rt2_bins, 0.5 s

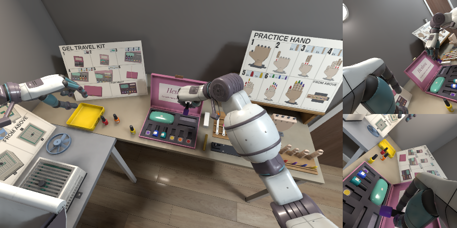R 608 48 145, 32 3 -95, 14 99 8, 1, tips 21 43 153, 25 73 155, 9 56 78. L 441 456 264, 35 -24 -91, -75 51 -42, 19, tips 21 -30 153, 23 -85 155, 8 -54 93. Base. Head 13 54. Camera 121 16 742, 57 13 -81, 22 -98 0

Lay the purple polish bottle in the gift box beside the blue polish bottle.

0 87 218 97 152 220 164 255 128 128 128 128 128 128 128 128 128 128 128 128 128 128 128 215 128 128 128 128 128 128 128 128 128 128 128 128 128 128
